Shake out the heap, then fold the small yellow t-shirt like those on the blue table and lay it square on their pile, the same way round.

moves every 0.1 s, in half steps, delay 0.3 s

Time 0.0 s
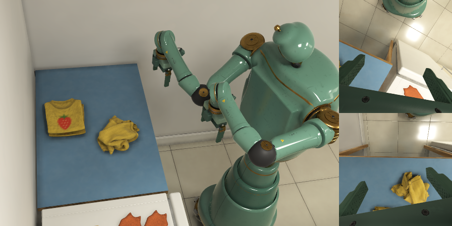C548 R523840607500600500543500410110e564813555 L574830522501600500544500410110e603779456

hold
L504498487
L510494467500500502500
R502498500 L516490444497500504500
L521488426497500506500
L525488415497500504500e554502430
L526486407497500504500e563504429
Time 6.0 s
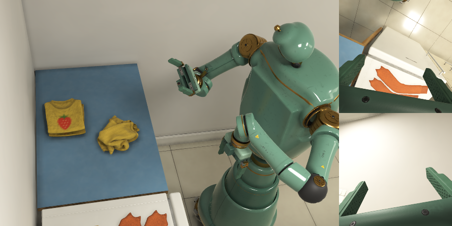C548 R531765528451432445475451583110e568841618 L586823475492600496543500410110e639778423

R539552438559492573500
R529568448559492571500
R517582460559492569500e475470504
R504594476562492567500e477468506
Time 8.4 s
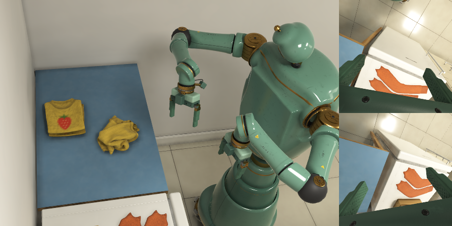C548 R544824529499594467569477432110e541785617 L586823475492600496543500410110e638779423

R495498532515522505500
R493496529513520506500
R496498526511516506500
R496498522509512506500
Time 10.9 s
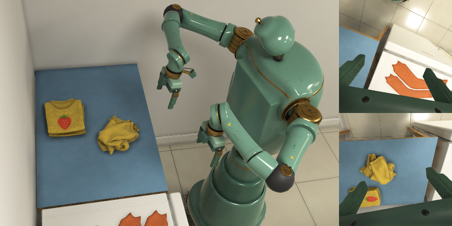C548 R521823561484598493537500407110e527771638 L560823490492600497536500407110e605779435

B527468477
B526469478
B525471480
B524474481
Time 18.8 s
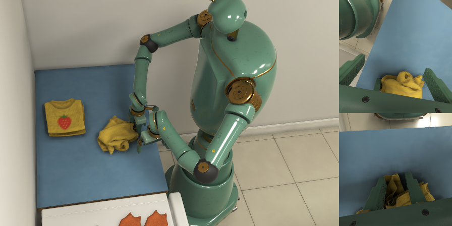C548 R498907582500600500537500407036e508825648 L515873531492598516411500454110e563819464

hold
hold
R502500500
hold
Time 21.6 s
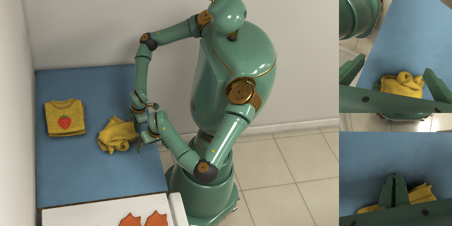C548 R499903586500600499545500410003e507822654 L515873531492598516411500454110e563819464

R509464528500486498500
R506470523500486498500
R505478517502486500500
R504488511
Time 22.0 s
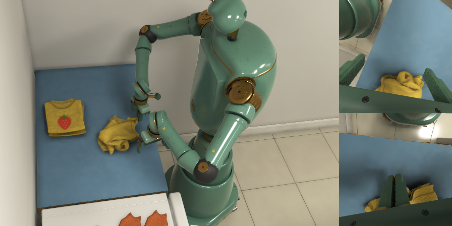C548 R501895593500600500553500415003e506817662 L515873531492598516411500454110e563819464

hold
R500500500500500498500
hold
hold
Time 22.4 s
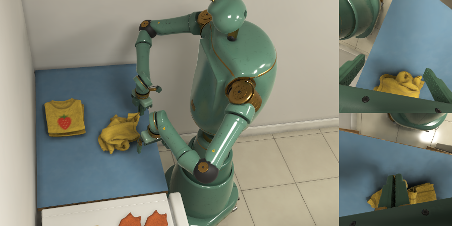C548 R502891596500600500560500420003e506815664 L515873531492598516411500454110e563819464

hold
R502498500
R502494500 L500492500
R500484500e502484500 L500482500e498476500
R500472500e506470499 L500472500e500460500
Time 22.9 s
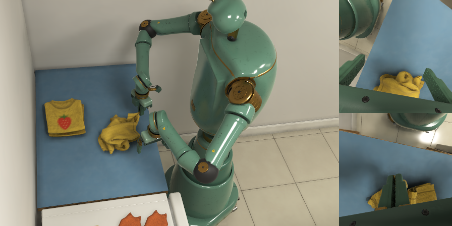C548 R502891596501600500559500420003e506815664 L515873531492598516411500454110e563819464

R502460500e508458499 L502462500e502450500
R502452500500498502500e506454501 L502454500e502446500
R500444500e504448501 L502444500e500442498
R500446500e504450501 L500446500e500444500
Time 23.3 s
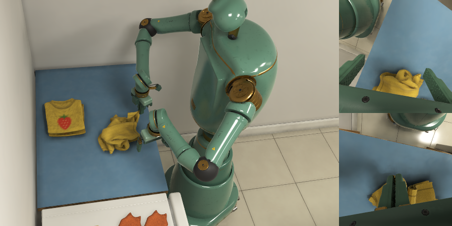C548 R502887596501600500559500420003e506809664 L515869531492598516411500454110e563812464

R502450500e504452501 L500450500e500448500
R502458500e504458499 L502456500e502452500
R500458500e504458499 L502458500e502454500
R500460500e504460499 L500460500e502456502
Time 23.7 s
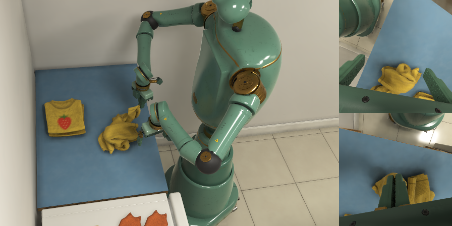C548 R502876596500600500560500420003e507798664 L515858531492598516411500454110e563800464

R500458500e504458501 L500458500e502456502
R502460500e504460499 L500460500e502456500
R502458500e504458501 L500458500e502454500
R500458500e504458501 L502458500e502454500
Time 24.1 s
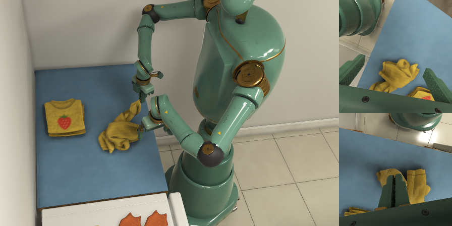C548 R502867596500600500560500420003e508790664 L515849531492598516411500454110e563790464

R500456500e504456501 L502456500e502454500
R502458500e504458499 L500458500e502454500
R502454500e502456500 L500456500e500452500
R500458500e502458500 L502458500e500456500
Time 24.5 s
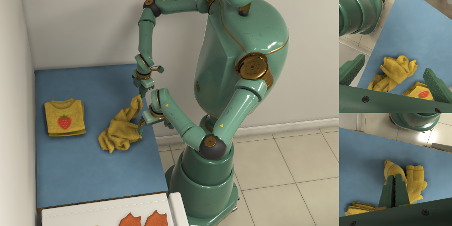C548 R502858595500600500560500420003e509781664 L515840531492598516411500454110e563781464

R500462500e502460500 L502460500e502458500
R500460500e502460500 L500460500e500456500
R500460500e502460500 L500460500e500456500
R500466500e504464499 L502466500e500460502
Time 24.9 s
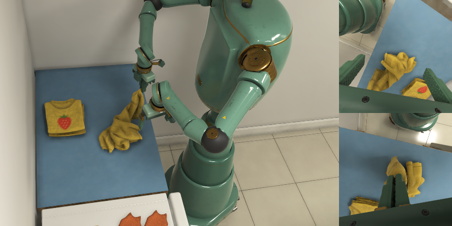C548 R502849595500600500560500420003e510772664 L515831531492598516411500454110e564771464

R502478500e504474499 L502478500e502468502
Le500482502
hold
R500498500
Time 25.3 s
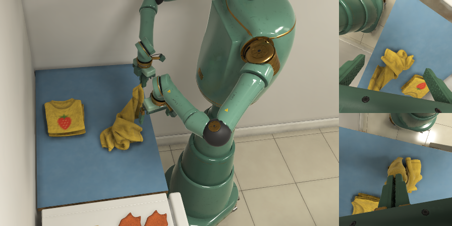C548 R502842595500600500560500420003e510765663 L515824531492598516411500454110e564763464

hold
hold
hold
hold
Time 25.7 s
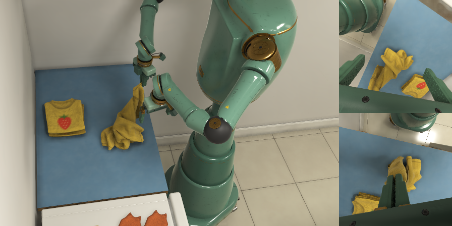C548 R502842595500600500560500420003e510764663 L515823531492598516411500454110e564762464

L500498500
hold
R500496500
R498484498496494501500 L500502502508502503500
R495468493491488505500 L498506502513504506500
R494454489491486507500 L496510499517504507500
R494444487491486507500 L496512501517504507500
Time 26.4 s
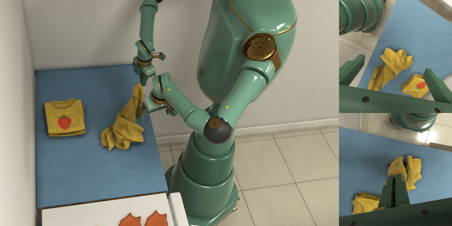C548 R502840595500600499561500421003e510764664 L515823531491598518411500455110e564762464

R492438487491484507500 L494514499517504507500
R488432486488484508500 L494516499517504507500
R488424486489486506500 L494518497517504507500
R489420484491486507500 L494518497517504507500
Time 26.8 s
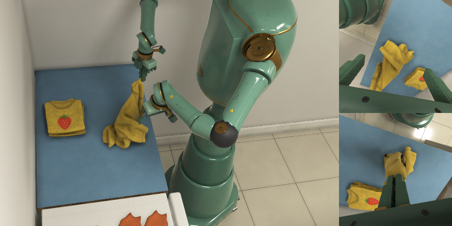C548 R500829593495600492569497428003e509759667 L514826531488595530409501458110e570765462

R489416482491484507500 L492518497517504507500
R489414482491484507500 L492520497517504507500
R489412482491484507500 L492520497517504507500
R489412482489486506500 L492520497515504509500
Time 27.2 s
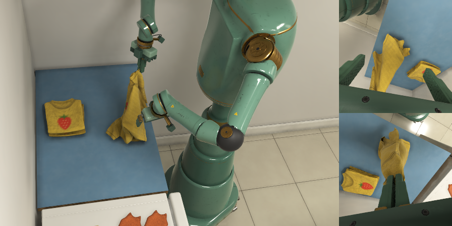C548 R497813589491598483577496436003e508751670 L512830530484589542408502461110e575767461

R489414482489486506500 L494518497515504509500
R489414482490484509500 L494518497517504507500
R489418482490484509500 L494518497517504507500
R489422484489486506500 L492516497517504507500
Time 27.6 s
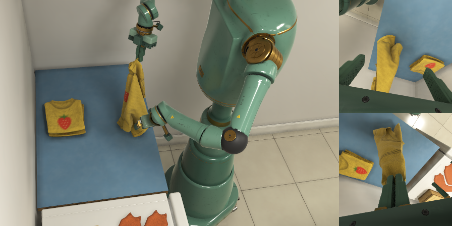C548 R495794585489596475584496445003e507742671 L511834530481583552407501464110e579770461

R490428486489486506500 L494514499517504507500
R492432487491484507500 L494514499517504507500
R492442487491484507500 L496512499517504507500
R494450487489484506500 L498508500517504507500
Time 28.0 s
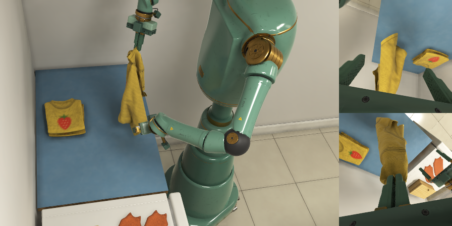C548 R493778582487593467589497455003e506735671 L509838529479575563406501467110e581773462

R495460491488486508500 L498506500517504507500
R497470493490486509500 L498504500515504507500
R499484496
L500500502504500503500
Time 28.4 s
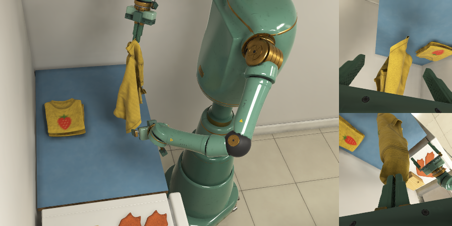C548 R491767579486590459594499465003e507732672 L508840529478565573405501470110e583778464

R500498500498500500500 L500498502
hold
hold
hold
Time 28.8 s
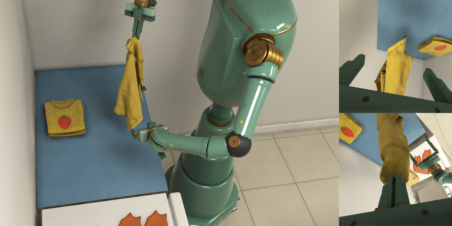C548 R491765579486589456595500469003e507732673 L508840529477561576404500471110e584779465

hold
hold
hold
hold
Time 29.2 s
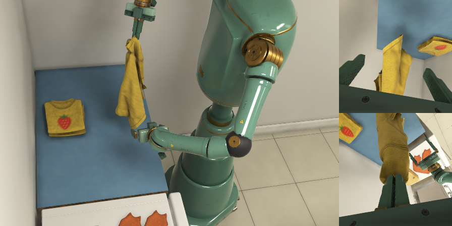C548 R491765579486588455595500469003e507733673 L508840529477561575404500471110e584779465

hold
hold
hold
hold
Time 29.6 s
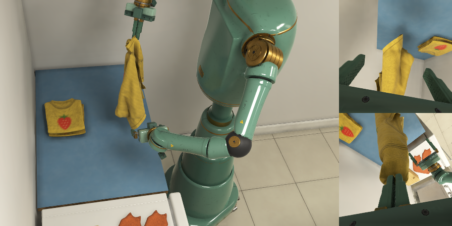C548 R491765579486588455595499469003e507733673 L508840529477561575404500471110e584779465

hold
hold
hold
hold
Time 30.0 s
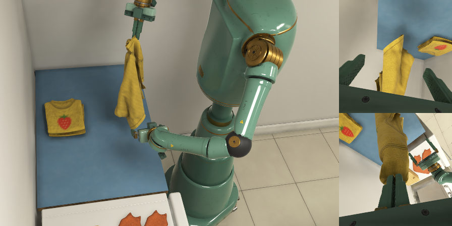C548 R491765579486588455595499469003e507733673 L508840529477561575404500471110e584779465

hold
hold
hold
hold
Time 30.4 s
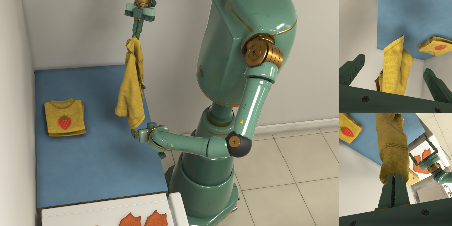C548 R491765579486588455595499469003e507733673 L508840529477561575404500471110e584779465

hold
hold
hold
hold
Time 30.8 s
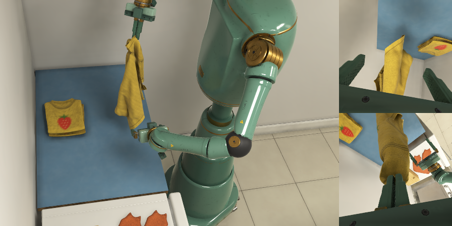C548 R491765579486588455595499469003e507733673 L508840529477561575404500471110e584779465

hold
hold
R498500500500510500500 L508492503500492500500
R494500497502522500500 L513484504502484500500
R492498497502528500500 L521478506502480500500
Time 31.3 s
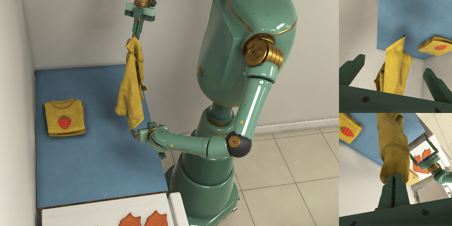C548 R491765579486588455595499469003e507733673 L508840529477561575404500471110e584779465

R490498496502530500500 L527474509502480502500
R489500496500530498500 L531470511502480502500
R489500496500528498500 L531468511502480500500
R487500496502528500500e493490481 L533468512502480500500e516484489
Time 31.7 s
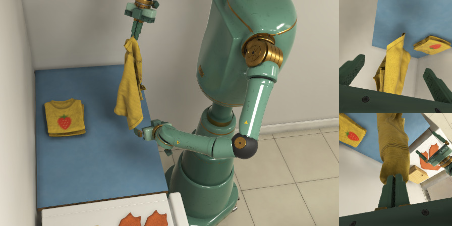C548 R489765578478589460588500452003e506730671 L512836530467561572409500459110e590776461

R485498495502530500500 L532468514504480503500e528472480
R487498494502530500500 L529470511504482503500
R487498494502530500500 L525472508504482503500
R487500496502528500500 L517482507502480500500
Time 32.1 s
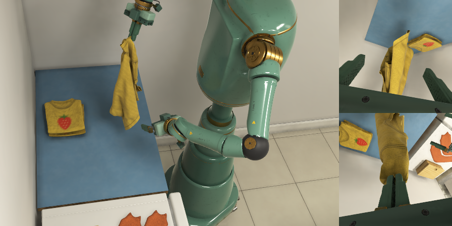C548 R486765577471590466576499434003e505727667 L518830533456560567416500445110e597770456

R487498496500528500500 L510488504502482500500
R489500496500530500500 L504494503502488500500
R488500498500530500500
R490500498502528498500
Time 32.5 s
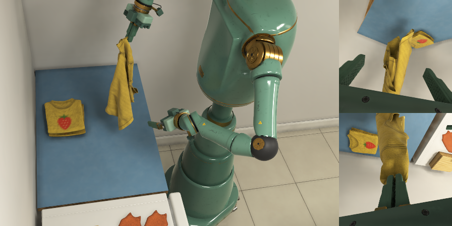C548 R483765576465590473560499420003e504723662 L522825534447558562424500434110e603769455

R490498498502528498500
R494498499502530500500
R496498499500528500500
R498498502500516500500
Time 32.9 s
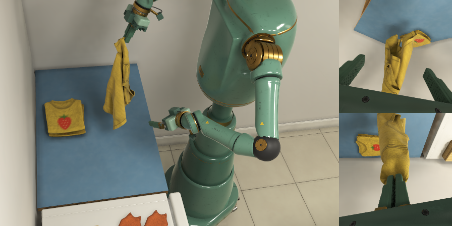C548 R481765575461590482542500409003e504719657 L522825534445558561426501433110e605770456

R500500502500506500500
hold
hold
hold
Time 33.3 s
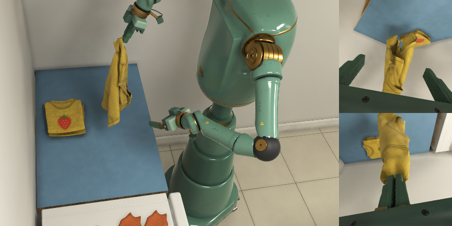C548 R480765575459591487529500404003e504716654 L522825534445558561426501433110e604770456

hold
hold
hold
hold
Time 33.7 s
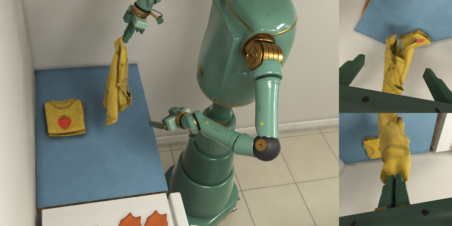C548 R480765575459591487530500404003e504716654 L522825534445558561426501433110e604770456

hold
hold
hold
hold
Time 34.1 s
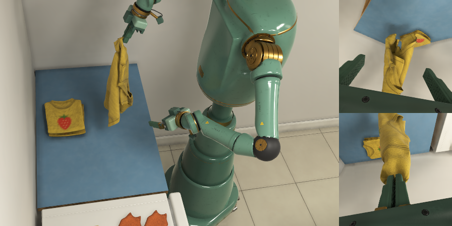C548 R480765575459591487530500404003e504716654 L522825534445558561426501433110e604770456

hold
hold
hold
hold
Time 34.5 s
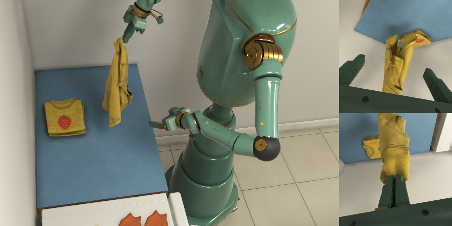C548 R480765575459591487530500404003e504716654 L522825534445558561426501433110e604770456

L492506513503498505492
L481514527507498509483
L471524542510496510500
L465530549510496510492
L460534554510496510500
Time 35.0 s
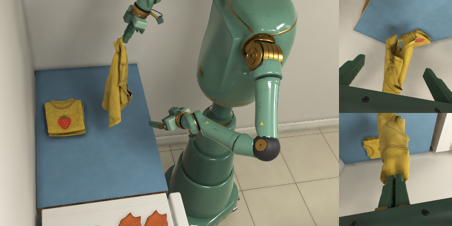C548 R480765575459591487530500404003e504716654 L521826535444556561426500432094e604774458

L460536556509496510492
L460536558509496510500
L460536556509496510491
L461534552509496510500
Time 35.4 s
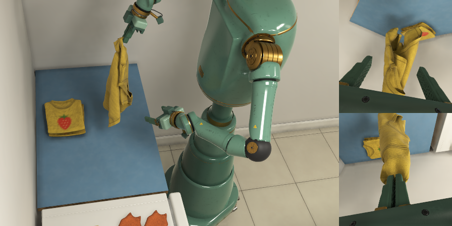C548 R480765575459591487530500404003e504716654 L513833546439547564428500431077e600787468

L466530547509496510492
L474522536510496510500
L482514525509496510500
L490506512505496507500
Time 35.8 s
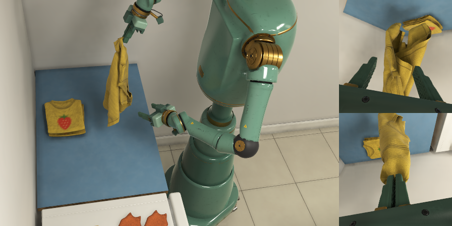C548 R480765575459591487530500404003e504716654 L504840557434538565430500429060e593796479

hold
L502500500
hold
hold
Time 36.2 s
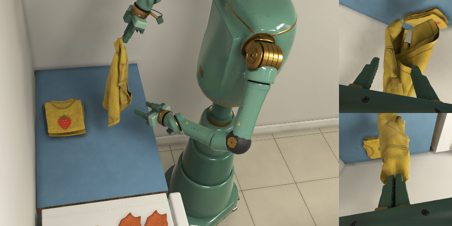C548 R480765575459591487530500404003e504716654 L501843562430531565432499427060e591798483

hold
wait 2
L496504510505498505496
L490508521509494510492
L485512528510492512500
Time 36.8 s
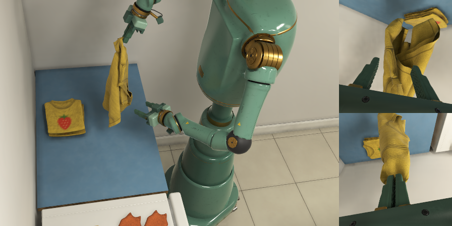C548 R480765575459591487530500404003e504716654 L501843562430531565432499427060e591798483

L484514534510492512497
L483516538510492512500
L483516538509492510496
L482512535510492510500
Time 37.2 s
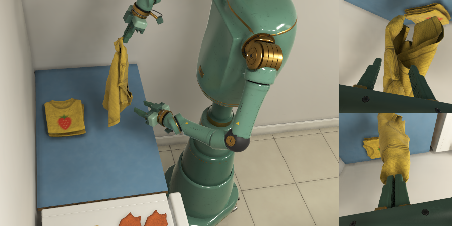C548 R480765575459591487530500404003e504716654 L499845566426522563435500424049e590802491

L481508531510492510500
L479506527505494507500
L478504525
L474502522
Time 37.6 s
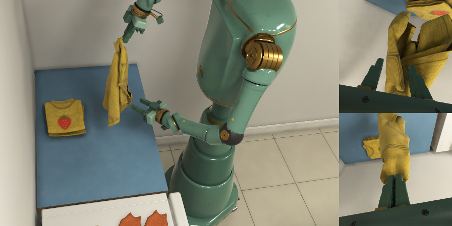C548 R480765575459591487530500404003e504716654 L495848574421511560439500420045e586806502

L472502522
L473504518
L473502516
L480502513
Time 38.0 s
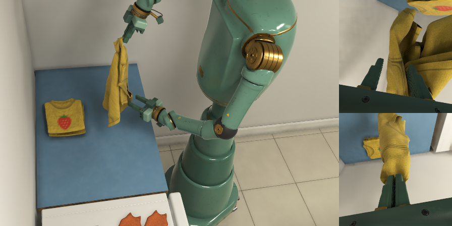C548 R480765575459591487530500404003e504716654 L489849579420509559441500419045e581806508

L484500509
hold
hold
hold
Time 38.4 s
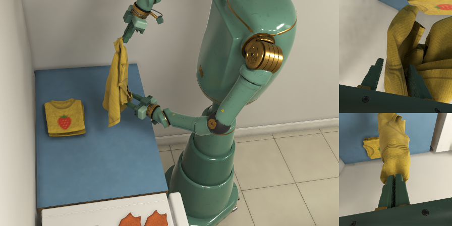C548 R480765575459591487530500404003e504716654 L484850582420509559441500419045e576805512

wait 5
L500500500500500500485
hold
hold
hold
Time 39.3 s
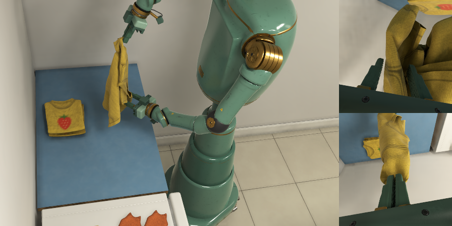C548 R480765575459591487530500404003e504716654 L484850583420509559441500419045e576805512

L502498500500500500490
L502498500500500500490
L500500500500500500492
hold
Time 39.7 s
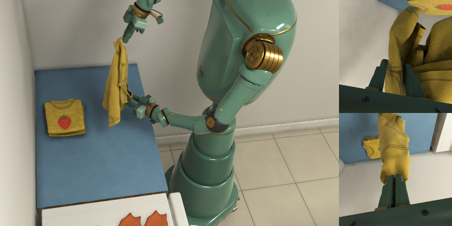C548 R480765575459591487530500404003e504716654 L483850583420509559441500419020e576805512

hold
L502498500500500500503
L502498500500500500494
L500500500500500500493
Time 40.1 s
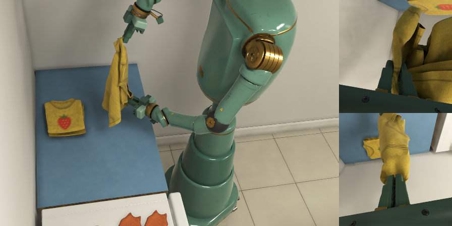C548 R480765575459591487530500404003e504716654 L483850583420509559441500419012e576805512

L500500500500500500495
hold
hold
hold
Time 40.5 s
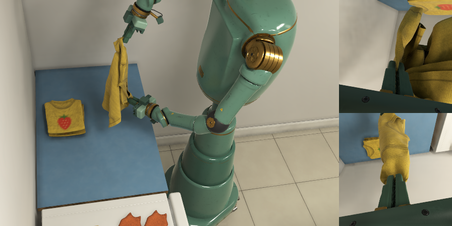C548 R480765575459591487530500404003e504716654 L483850583420509559441500419006e576805512

hold
hold
hold
hold
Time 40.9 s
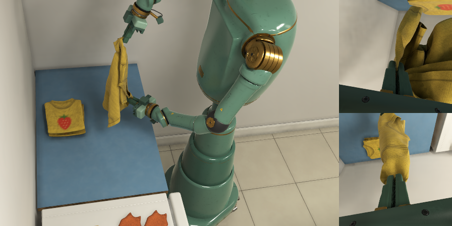C548 R480765575459591487530500404003e504716654 L483850583420509559441500419003e576805512

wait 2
R502502500500496500500 L499500492489504496500
R502506502500490500500 L497500481475506492500
R501508504500488500500 L493498470471506489500
R499510504502488500500 L490494466473504489500
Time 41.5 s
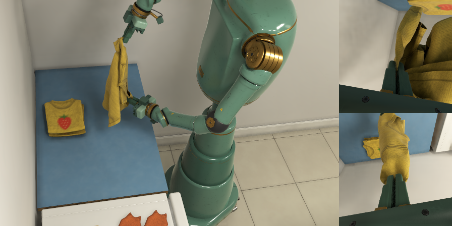C548 R480765575459591487530500405003e504716654 L483850583420510559441500420003e576805511

R501512504502486498500 L485494459476504488500
R501512504500484498500 L479496454476502488500
R501514506500482500500 L476494449478502486500
R501514506500480500500 L477492445478502486500
